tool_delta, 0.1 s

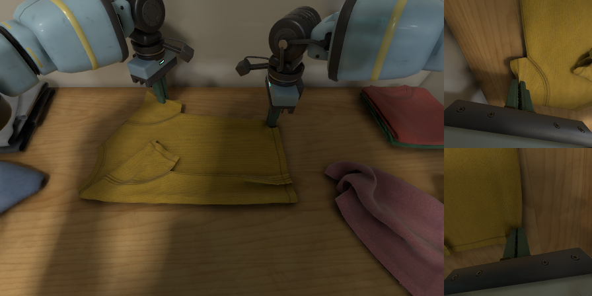R 125 372 382, -1 100 1, 1 -1 100, 2. L -158 355 450, -2 100 1, -44 0 -90, 3. Base. Head 0 52. Camera 396, 0 79 62, 100 0 0

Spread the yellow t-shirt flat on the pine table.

R500497492499500500498 L505510480499497490497 B500500500
